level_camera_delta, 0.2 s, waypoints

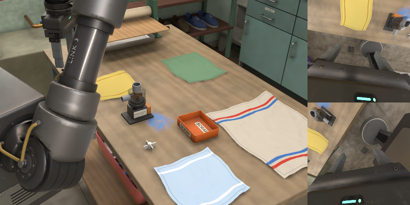R -234 427 891, 0 100 0, -14 0 -99, 82. L -235 474 1172, 0 100 0, 45 0 -89, 100. Camera 736, 0 54 84, 100 -1 0

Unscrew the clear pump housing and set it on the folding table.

R499500500500558500500 L500500500500549500500
